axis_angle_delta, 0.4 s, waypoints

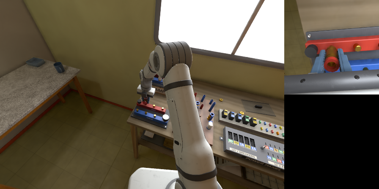R 608 177 55, -1 -1 -100, -30 -95 1, 26. Base. Camera 5 156 743, 69 5 -72, 8 -100 0

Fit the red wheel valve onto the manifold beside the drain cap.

position: 0.0 0.0 -1.3; rotation: 0.62 -0.17 -0.76 0.8; gripper: 0.0
base: 0.0 0.0 -0.1
